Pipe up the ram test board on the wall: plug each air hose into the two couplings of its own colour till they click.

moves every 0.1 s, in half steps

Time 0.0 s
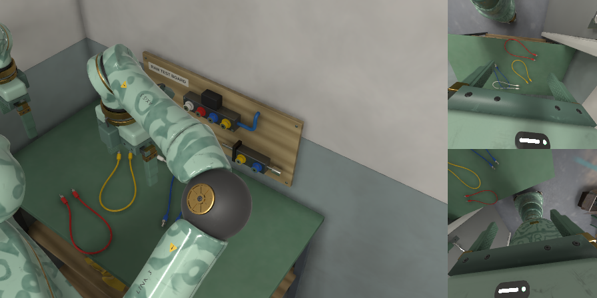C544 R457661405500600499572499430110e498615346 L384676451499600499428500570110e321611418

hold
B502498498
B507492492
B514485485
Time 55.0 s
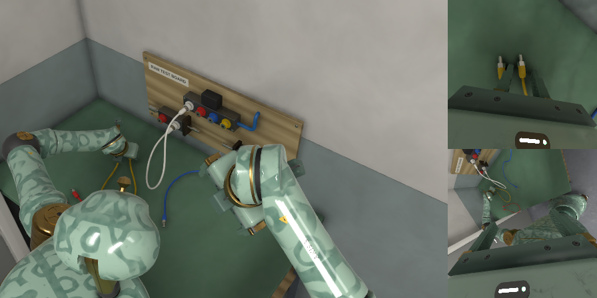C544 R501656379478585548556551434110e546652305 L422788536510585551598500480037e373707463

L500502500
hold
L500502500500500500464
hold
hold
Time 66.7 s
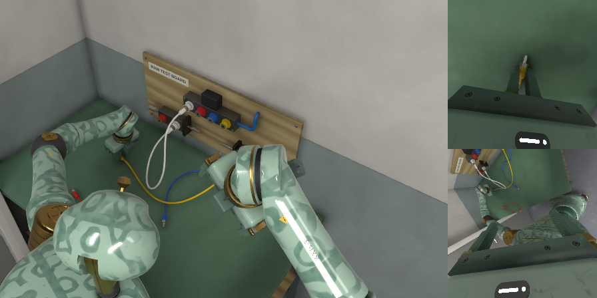C544 R501656379478585548556551434110e546652305 L414789535480597516565501576013e387713469

hold
L500498500
L498482494
L495460483499500498500
L489438459499502496500
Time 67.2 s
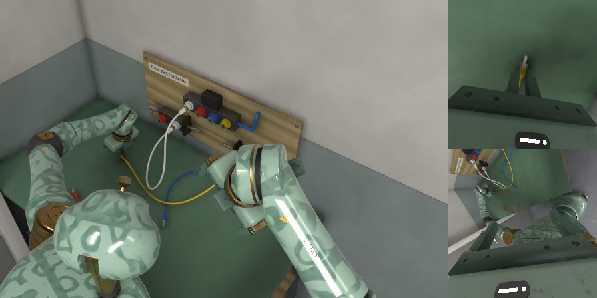C544 R501656380478585547556551434110e546652305 L414785534480597517565500576013e384711468

L487426435499506496500
L487426412498514499500
L491434397496526499500
L501448386495538497500
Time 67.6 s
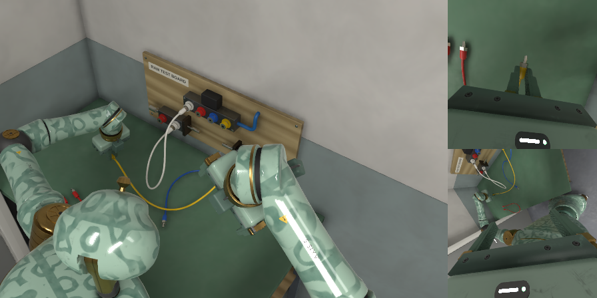C544 R501656380478585547556551434110e546652305 L411771519483597518571499570013e367702459

L514460380496548499500
L532470382496552499500e458484459
L551480387494554500500
L575484401496556499500
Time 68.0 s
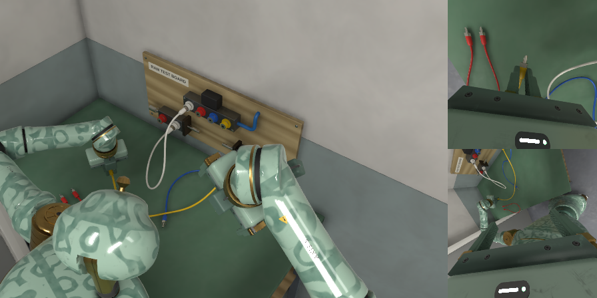C544 R501656379478585548556551434110e546651305 L418762491492597521593500536013e357697450

L594486419496556501500
L612480447498556501500
L621474472500554500500
L623466494499552498500
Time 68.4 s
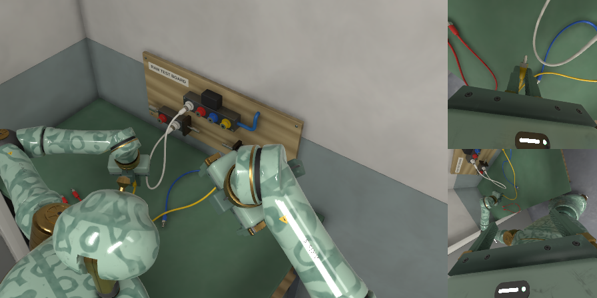C544 R501656380478585548556551434110e546651305 L440758478500598522600501494013e369701460

L619460512499550498500
L614452525502550499500
L611448535502548499500
L605444544502542499500
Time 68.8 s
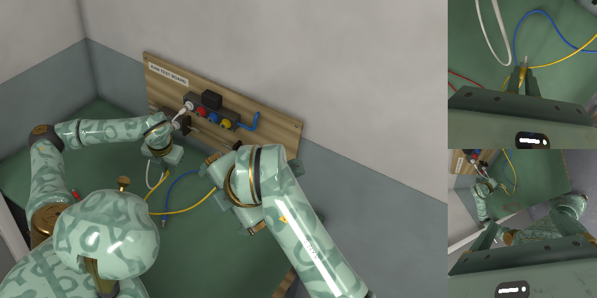C544 R501656380478585548556551434110e546651305 L466748484509598519591500458013e390707471

L600442548504532499500
L590444550503522497500
L580446551503514497500
L564454547
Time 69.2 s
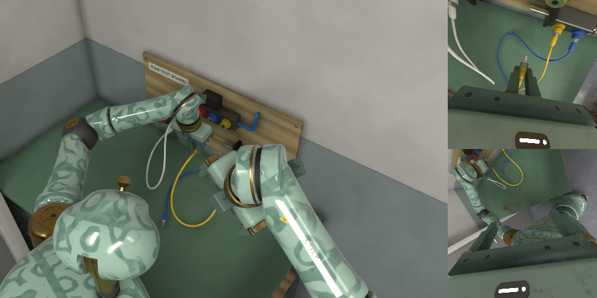C544 R501656380478585548556551434110e546651305 L486736495513598518581500442013e411703474

L550464540
L534478532
L519488524
L507494512502500499500
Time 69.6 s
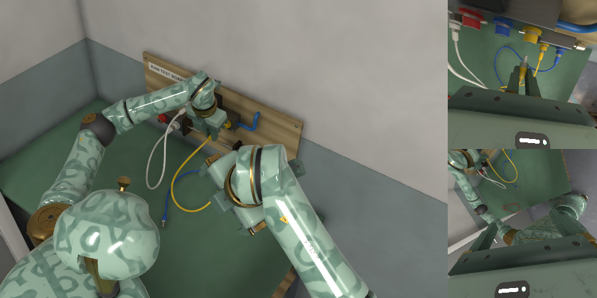C544 R501656380478585548556551434110e546651305 L494731501514597519581500441013e421699474

L501498504
hold
hold
hold
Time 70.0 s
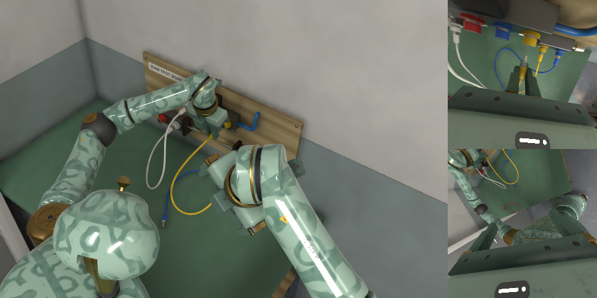C544 R501656380478585548556551434110e546651305 L495730502514597519581500441013e422699474

hold
hold
hold
hold
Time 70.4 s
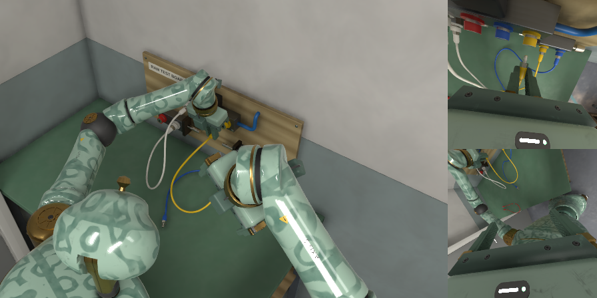C544 R501656380478585548556551434110e546651305 L495731502514597519581500441013e422699474

L505500505
L511500511
L511500511
L509498510
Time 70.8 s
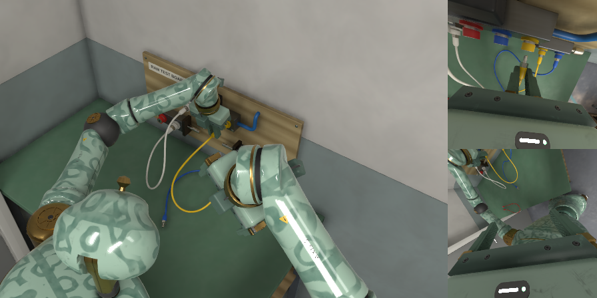C544 R501656380478585548556551434110e546651305 L497731504514597519581500441013e424699474

L505498509
L504498507
L506498507
L506498507
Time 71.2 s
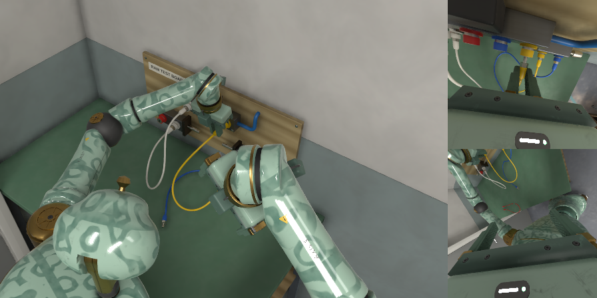C544 R501656380478585548556551434110e546651305 L498731506514597519581500441013e426699473

L503500505502500499500
hold
hold
L505500509
